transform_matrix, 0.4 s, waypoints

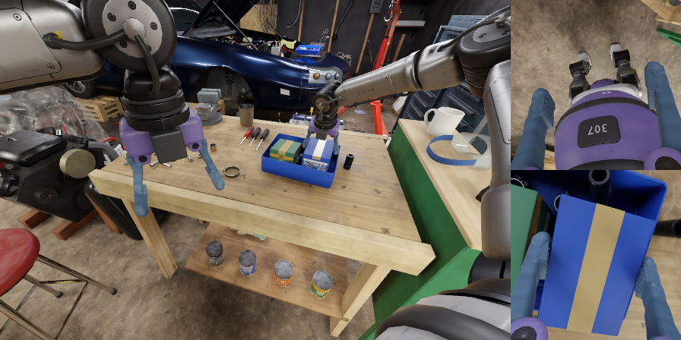R 570 -545 106, 22 -27 -94, -78 -62 0, 93. L 373 -50 270, 0 0 -100, 0 -100 0, 100. Camera 117 -41 491, 70 -37 -61, -47 -88 0
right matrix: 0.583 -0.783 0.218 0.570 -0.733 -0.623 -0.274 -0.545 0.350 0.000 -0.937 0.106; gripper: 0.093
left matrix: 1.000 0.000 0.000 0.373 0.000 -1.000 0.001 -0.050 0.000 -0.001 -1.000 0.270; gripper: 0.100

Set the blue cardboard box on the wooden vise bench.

right matrix: 0.583 -0.783 0.217 0.570 -0.734 -0.622 -0.274 -0.544 0.349 0.001 -0.937 0.156; gripper: 0.089
left matrix: 1.000 0.001 0.000 0.373 0.001 -1.000 0.000 -0.050 0.000 0.000 -1.000 0.270
